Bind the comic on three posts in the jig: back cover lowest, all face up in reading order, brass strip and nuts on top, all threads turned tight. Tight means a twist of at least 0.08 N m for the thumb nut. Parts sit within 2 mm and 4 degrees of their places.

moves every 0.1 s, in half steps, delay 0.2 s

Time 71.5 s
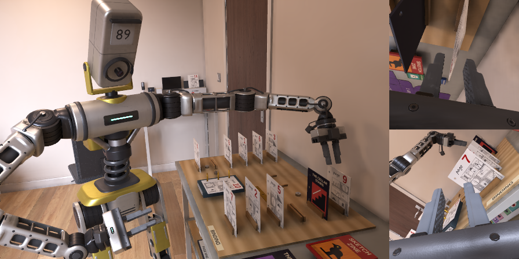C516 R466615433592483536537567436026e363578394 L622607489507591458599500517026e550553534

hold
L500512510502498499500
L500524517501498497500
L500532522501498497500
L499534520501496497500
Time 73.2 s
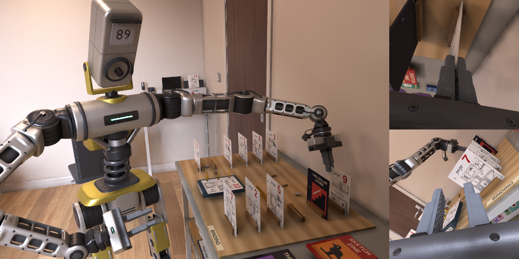C516 R466615434592484536537567436026e363578394 L622616494510591459598498519002e549556539

L498420501
L498404501
L499396498
L499394498
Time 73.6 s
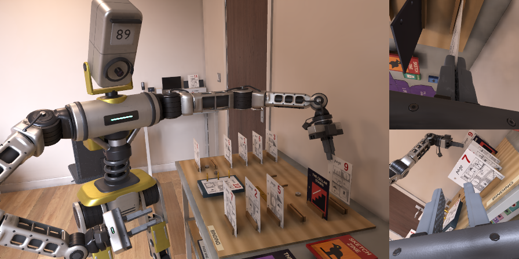C516 R466615434592483536537567436026e363578394 L622602494510591459598498519002e549552541

L495396496501502502500
L476404490501506504500
L450420476501514512500
L424448468501520516500
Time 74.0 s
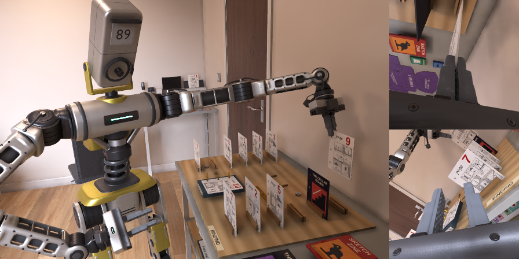C516 R466615433592483536537567436026e363578394 L620577493508591459598499517002e549543538

L407480457502524520500
L399504456502526523500e494504523
L396516455502528523500
L394518456502528523500
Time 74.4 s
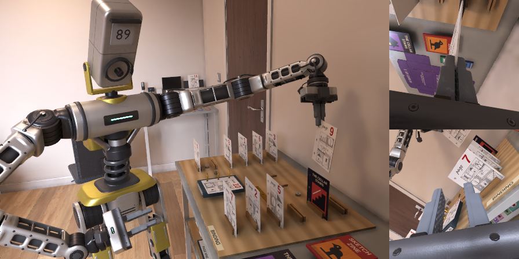C516 R466615434592483536537567436026e363578394 L604570486492591460599511503002e548542540

L394520456502526523500
L394518456501526526500
L397518457501528526500
L397518457502528523500
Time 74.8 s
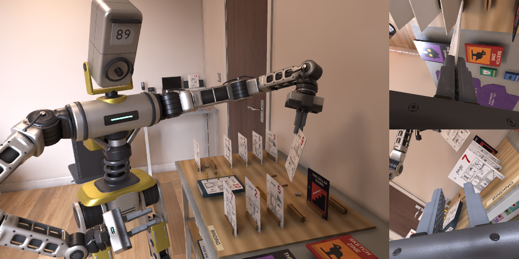C516 R466615434592483536537567436026e363578394 L581573476469589466595527484002e548544543

L397518457502526523500
L397516457502526523500
L397516457502526523500
L398514459502526523500e507500464
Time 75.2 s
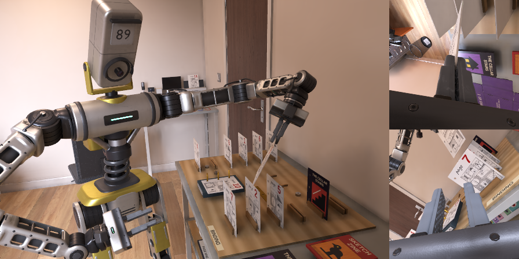C516 R466615434592483536537567436026e363578394 L558577467448582476583543466002e548546540

L399514460502526523500
L399512460502526523500
L399514460502526523500
L408512462502524520500
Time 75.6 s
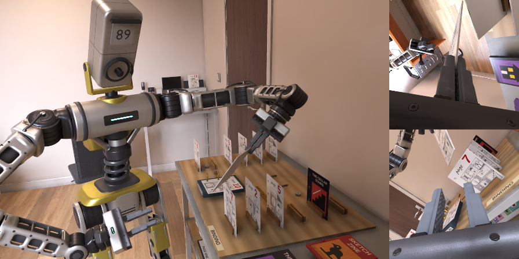C516 R466615434592484536537567436026e363579394 L533580457429570492564559450002e550547530

L421510467501522519500
L445508477500516514500
L476504490
hold
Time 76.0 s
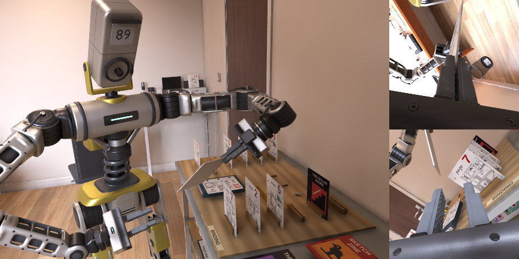C516 R466615433592483536537567436026e363579394 L517583450420560504547566442002e550550521

hold
hold
hold
B500500501
B500500506
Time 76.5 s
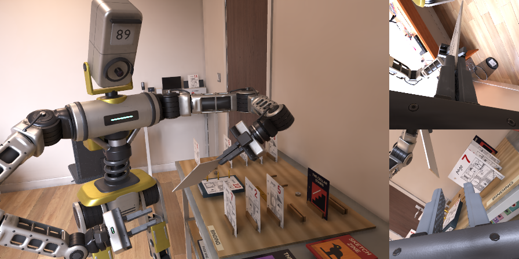C516 R466615433592483536537567436026e363579394 L515583450420559505545567441002e550551518

B500500516
B500500527
R501500502 L501500502 B500500538
B500500548
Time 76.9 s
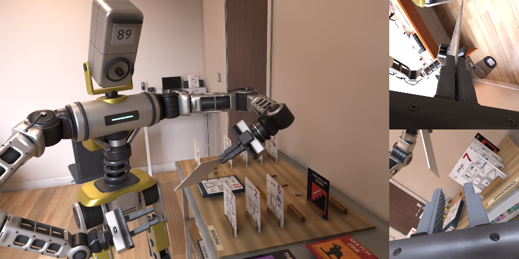C516 R469615435590483540540567437026e368579392 L517583454420559502548567443002e549551524

B500500556
L501500502 B500500563
B500500569
R501500502 B500500574
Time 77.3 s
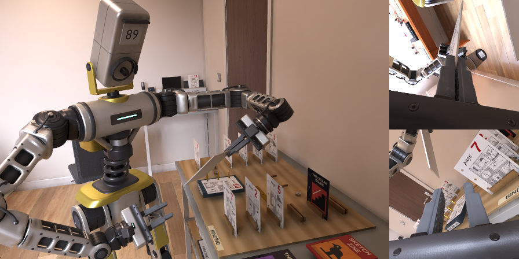C516 R478615443584483552548567444026e381579386 L523583468420559490556567451002e546551539

B500500576
B500500577
L498500501 B500500576
B500500574
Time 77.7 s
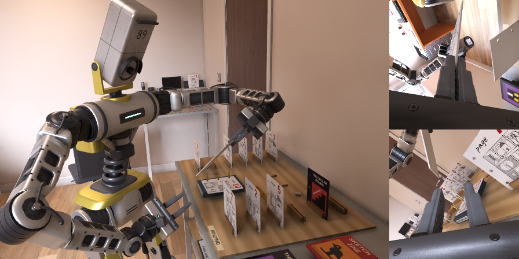C516 R490615457570483570560567456026e408579380 L529583492424559472565567465002e535551565

B500500570
B500500564
B500500556
B500500548
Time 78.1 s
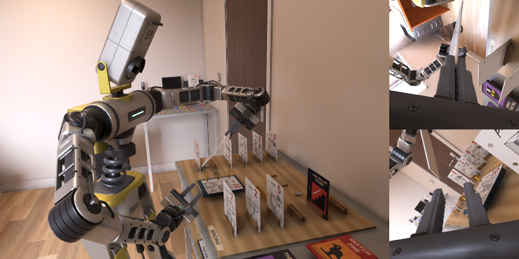C516 R499615475550483585569567472026e443579380 L528583518434559455572567482002e513551594

R501500497 B500500539
L501498497 B500500528
B500500516
R499500498 L501500497 B500500506
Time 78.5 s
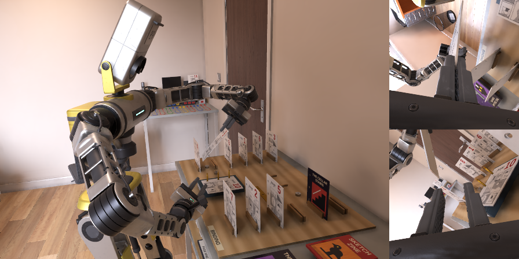C516 R502615484540483590572567481026e457579384 L525583531440559447574567491002e501551604

hold
hold
hold
R499500503 L500502500
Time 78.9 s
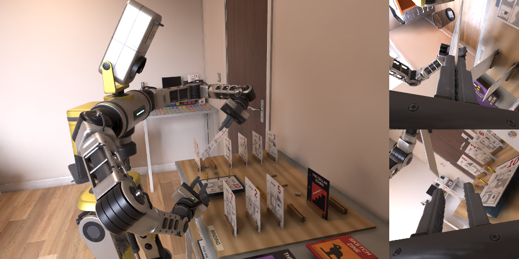C516 R502615485539483591572567482026e458579384 L525583531440559446574567491002e501551605

R503500518500494500500 L500514500
R508498536500488500500 L502530499
R512498555500484500500 L502544499
R513498564500484500500 L501552497
R513496561500490500500 L501546497
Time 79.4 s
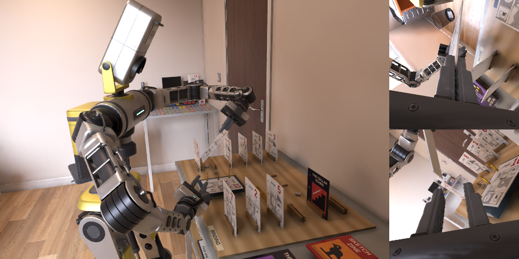C516 R503615490533483593573567486026e464580388 L525587531440559446574567491002e501553604

R514494551500496500500 L502534499500502500500
R508494540500498500500 L502518499
R509494530
R504498517
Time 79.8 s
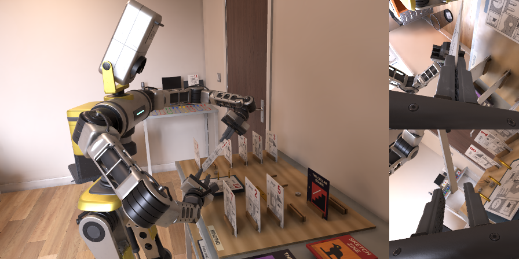C516 R506614503527483595574567491026e471583395 L526596531439559447574567491002e502556603

hold
R500500500
R500500500500500500474
R500500500
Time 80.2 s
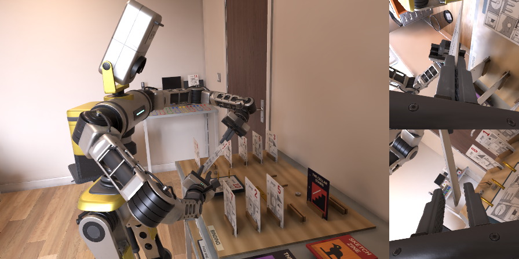C516 R507614506527483595574567491026e472584396 L526597531439559447574567491002e502556603

hold
hold
hold
hold
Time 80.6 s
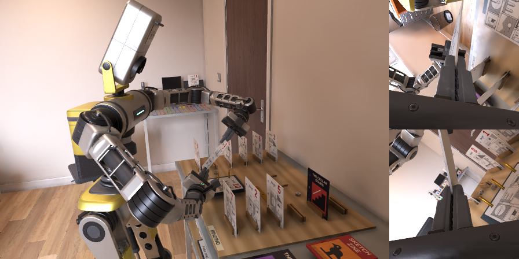C516 R507614506527483595574567491001e472584396 L526596531439559447574567491002e502556603

L500500500500500500524
hold
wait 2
L502496503
L508490509
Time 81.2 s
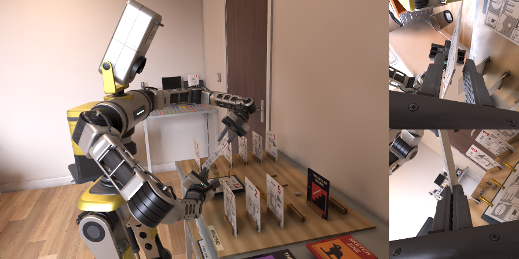C516 R507614506527483595574567491001e472584396 L526596531439559447574567491026e502556603

R501502502499500506500 L519482516
R503504505499500516500 L526474523
R506508508497498524500e512488504 L525480526504502495500
R507512510497498531500e516486506 L518494529509504489500
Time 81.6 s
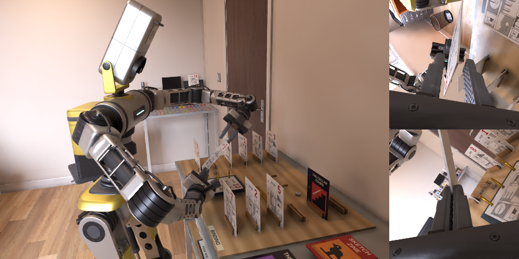C516 R507614506527485595570571491001e472584396 L529593534439559447574567491026e502555603

R506514513495498535500 L508510529513506486500
R505514514496498537500 L499524523514508485500
R506512513496500537500 L490532517515508483500
R508512512496500537500 L489534515515508483500
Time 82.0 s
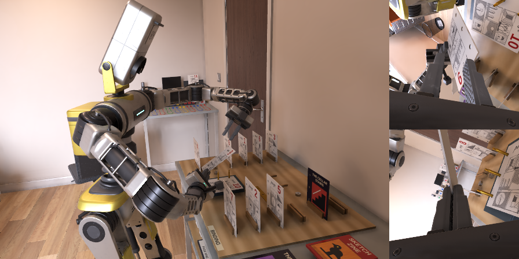C516 R509617509528495596550586490001e475581398 L531594540443569455579560493026e501553603

R506512513496498537500 L489532515515508483500
R506514513496498537500 L491532516516508481500e492492513
R505514511495498535500 L490530514515508483500e491490508
R505516511496498532500 L492526513513508486500
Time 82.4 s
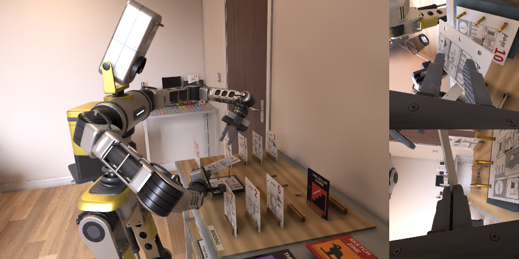C516 R510620512527506596524596487001e479579400 L529602543451581467587550494026e499552606

R504520509497498527500 L494522512511506488500
R502526506500500517500 L494518509508504490500
R501522502500500507500 L496510505505502494500
R500510500499500503500
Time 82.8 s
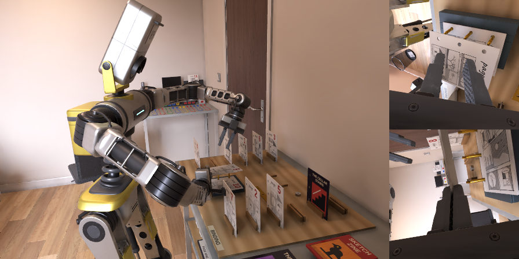C516 R511624514524513596505599485001e482576402 L527606546458587475590542494026e498551608

L500500500
hold
hold
R500508500 L509502523505498494500
R498516501 L517502549513494486500
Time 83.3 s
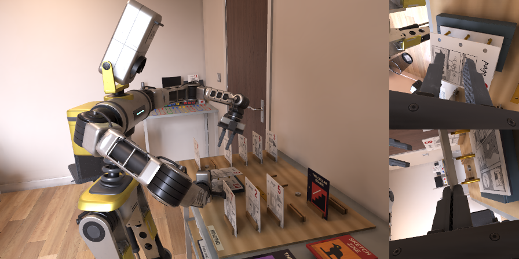C516 R511626514524514596503599485001e483577404 L527607546459588477591541494026e497551608

R498518501 L523502569518490480500
R500518500 L528502583523490477500
R500522500 L530502589525490476500
R500526500 L531500590523488477500
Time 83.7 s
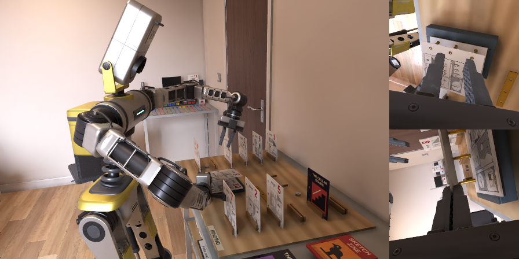C516 R511629514524514596503599485001e483579405 L531608558471594484595530502026e491550613

R500528500497500499500 L530500589523488477500
R500526500 L529500584523490477500
R500516500 L526500572520492479500
R500506500 L519500555516492484500
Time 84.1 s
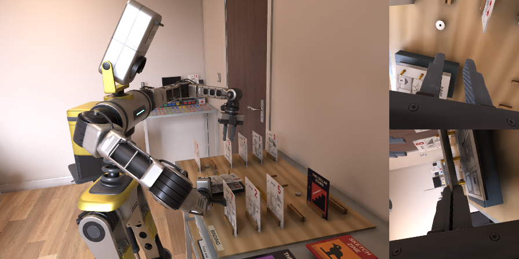C516 R511634514524515596503599484001e483581407 L538608577489599500598511515026e484550619

L511498529509496492500
hold
L501500502
hold
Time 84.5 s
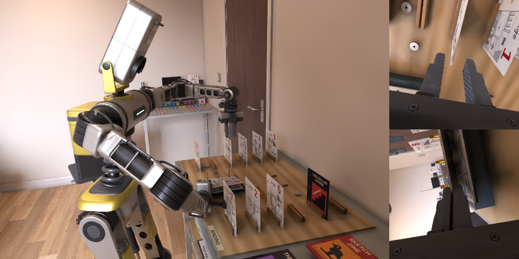C516 R511636514524515596503599484001e483582408 L541607587498600508598500519026e481550620

hold
R500500500500500500513 L497514499501500497500
L497526499
L496534501501500497500
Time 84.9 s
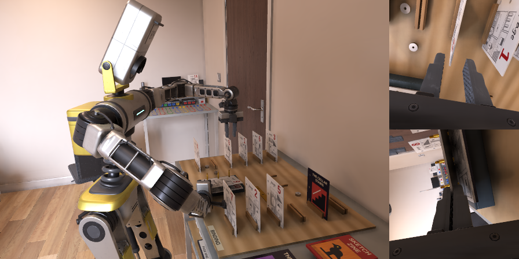C516 R511636514524515596503599484006e483582408 L541609587499600509598499519026e481550621

Re499500498 L496536501e497500502
L498528501
L502518499
L500512500
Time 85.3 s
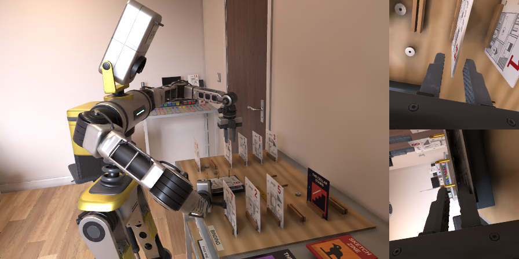C516 R511636514524515596503599484014e483582408 L540615587500600509598498519026e480551621

hold
hold
L500500500500500500474
hold
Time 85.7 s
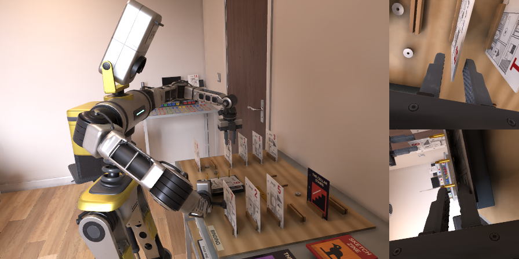C516 R511636514524515596503599484014e483582407 L541617587500600509598498519026e480551621

hold
hold
R501498497 L499496498
R501496480 L499478498
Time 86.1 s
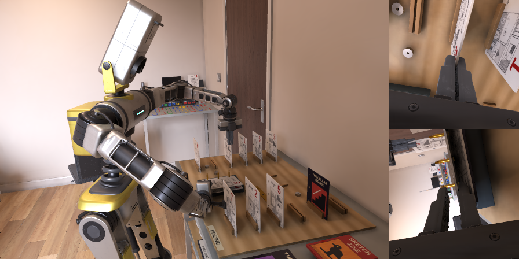C516 R511636514524515596503599484014e483582407 L541617587500600509598498519001e480551621

R499492464501500497500 L499458496
R498486465501500487500 L502446472
R495478475503500476500e487492477 L502444443498502504500
R493476486503500469500 L491454416495506513500
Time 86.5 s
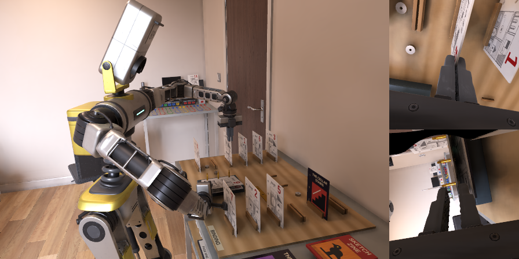C516 R511635509525514596505599484014e482580405 L541611586500600509598498519001e480550621

R493476493502500464512 L478468401492510520500
R491476497504500463500 L471476396490510524500
R491476497504500463500 L467478396489510527500e556484451
R489476498502500464500 L464478396489512527500
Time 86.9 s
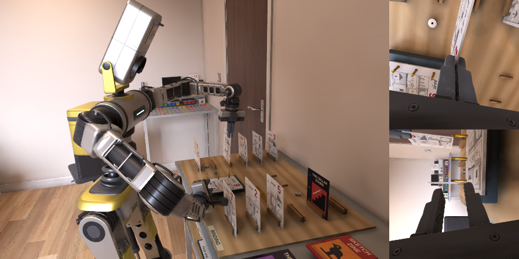C516 R509629506528505596532594486026e477581400 L537601564488599504598512513001e492547613

R491474497503502466500 L464476396489512527500
R491474497505502465500 L464478396489512527500
R491476497504500463500 L465476397489510527500
R489476498502500464500 L467476399489510527500
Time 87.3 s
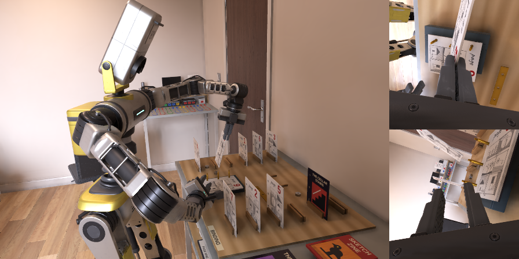C516 R507623505528495596556582488026e473583397 L529596541468595499595532502001e504545600

R489476498502500464500 L467476404488510525500e540498431
R489476498504500463500 L472480417490510521500e532496437
R491476501503500466500 L480484436493508517500
R497480517503500476500 L488492465
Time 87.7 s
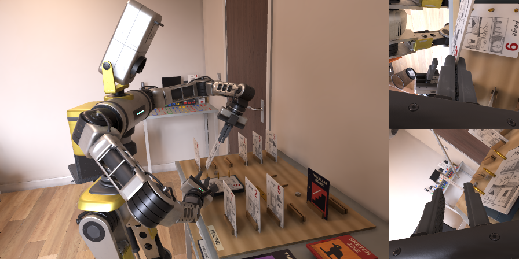C516 R504618505526485596577563489026e471585396 L522591521450587495587549492001e512545586

R504482534503500486500
R507486541500500493500e518510526
R508492536e517506525
R506496520
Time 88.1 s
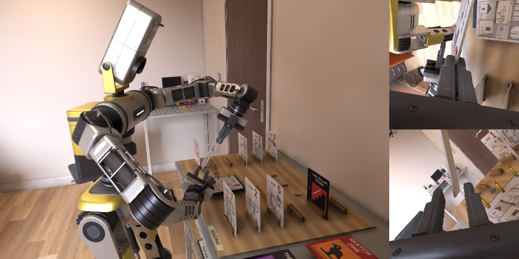C516 R504614510523481595584553490026e472587398 L520590516447584495584553490001e514545582

hold
L500500500
R498500501501500502474
hold
R500500500500500500500
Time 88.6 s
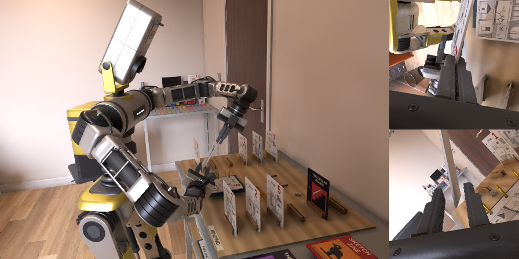C516 R505613513523481595584553490026e474588401 L520590516447584494584553490001e514545582

hold
L500500500500500500500
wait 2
L500500500500500500525
hold
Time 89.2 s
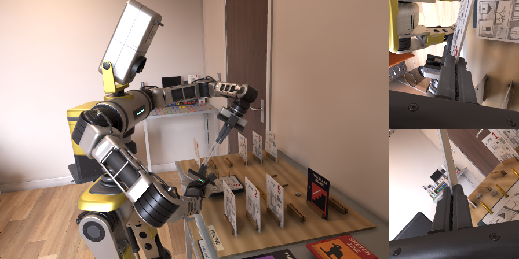C516 R505613513524481595584553490001e474588401 L520590516446584494584553490001e514545582

hold
hold
L503496501
L507490500
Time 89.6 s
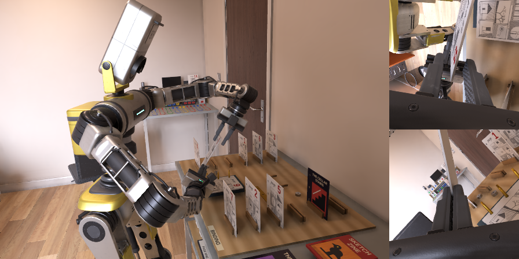C516 R505613513523481595584553490001e474588401 L520590516446584494584553490026e514545582

L513480501
L518472502
R500502500499500506500 L519470506499500498500
R503506501499500516500 L519474514498498497500
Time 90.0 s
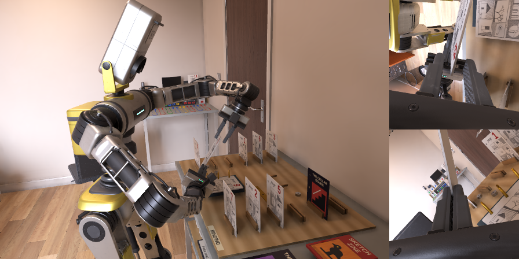C516 R505613513524481595584553490001e474588401 L522587516446584494584553490026e514544581

R506508501498500526500 L512492524497498492500
R508510502498500533500 L499518530495496489500
R510510500497500538500 L486536532494496487500
R508510502497498538500 L482542534494496487500
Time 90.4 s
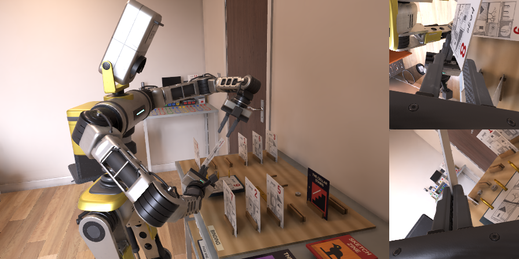C516 R506615513526487596573567489001e474587401 L525585521451587491587548490026e512543586

R507512500497498538500 L482544534494496487500
R507512500496500537500 L482542534494496487500
R507512500498500536500 L481542535494496487500
R507512500499500537500 L482542534494496487500
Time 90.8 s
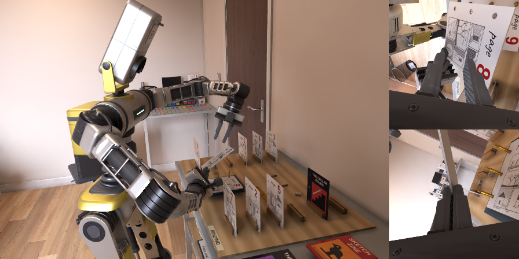C516 R508618514528497596551585488001e476584400 L521594528460591485592539491026e505547598

R508512502497500538500 L482540534494496487500
R507510503496498537500 L482540534494496487500
R506510501498498536500 L484538530494496487500
R506514501498500536500e521474510 L487532526495496489500
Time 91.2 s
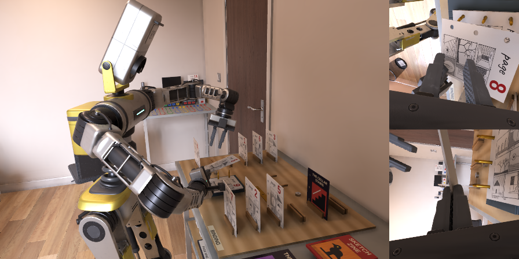C516 R510620514527507596525596486001e479580401 L517603536470593480595529492026e496551609

R504518499498500528500 L489526522497498492500
R503524501499500516500 L491522518497498492500
R502522499500500507500 L494514512
R500512500 L496506505
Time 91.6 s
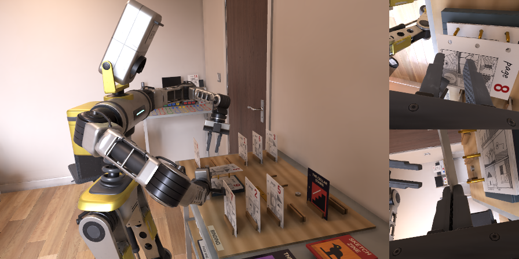C516 R511624514525514596505599485001e482576403 L515609541478594476597521493026e489553615

hold
hold
hold
R499506503 L502498472498496497500
R499514503500498500500 L506498442495494493500e531494478
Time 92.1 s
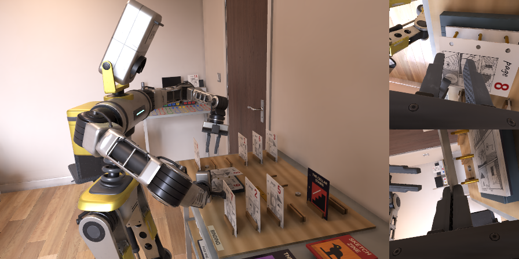C516 R511626514525514596503599485001e483577404 L514610542478595476598521493026e488553616

R501518502 L509498421495492493500
R502518499 L511496410494488492500
R498522501 L512496402493488490500
R498524501498500501500 L511496400493488490500
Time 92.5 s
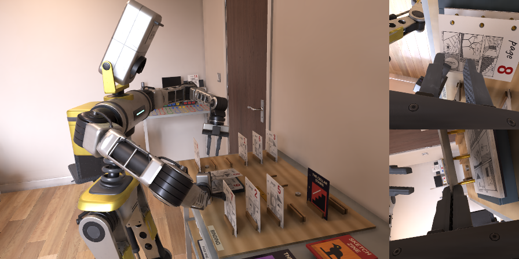C516 R511628514524514596503599485001e484578405 L515610531482595473598517497026e494552611

R500524500 L512496402492488491500
R500524500 L510494403492488491500e545496432
R500516500499500498500 L510494403493488490500e544492426
L512496402493488490500e541494423
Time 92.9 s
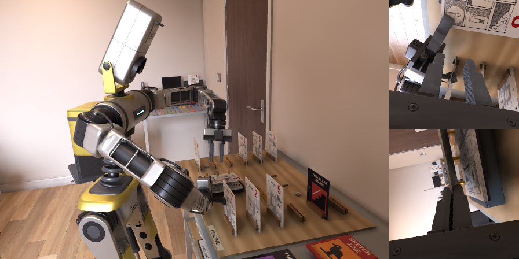C516 R511634514524515596503599484001e484581408 L518609507493594466599510506026e508553594

L510496403492488491500
L511494407493490490500
L510494420494490492500
L507496437495492493500
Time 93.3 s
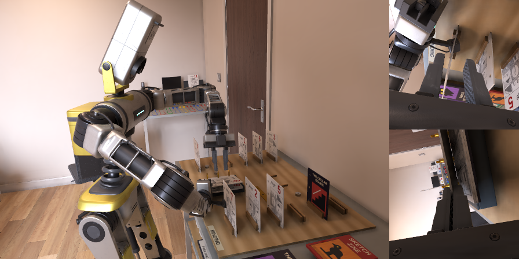C516 R511635514524515596504599484001e484581408 L520608488501592462599504514026e515552581

R500500500 L503498466497496495500
hold
hold
hold
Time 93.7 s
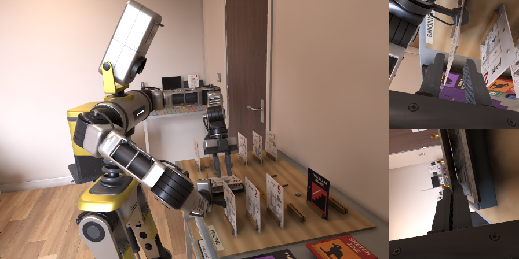C516 R511635514524515596504599484001e484581408 L522607474508591459598500519026e518552568

hold
R500500500500500500512 L505512494499500503500
L509526489
L510534486499502503500
